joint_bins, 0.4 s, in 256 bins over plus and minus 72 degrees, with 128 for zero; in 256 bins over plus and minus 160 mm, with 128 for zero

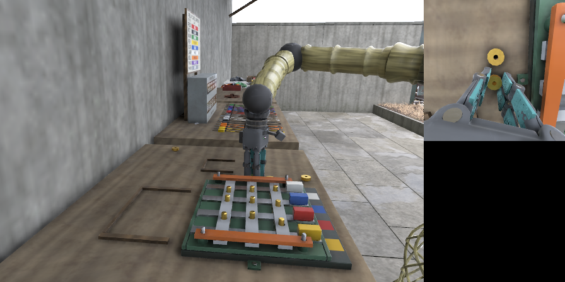R joints 96 53 71 116 87 76 -80, 657 -222 25, 0 -1 -100, 60 80 -1, 25. Torso joints 650. Base. Camera 907 664 373, -13 -96 -26, -99 13 1

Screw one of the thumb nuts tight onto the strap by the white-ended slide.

135 125 131 125 137 134 113 0 128 128 128 128
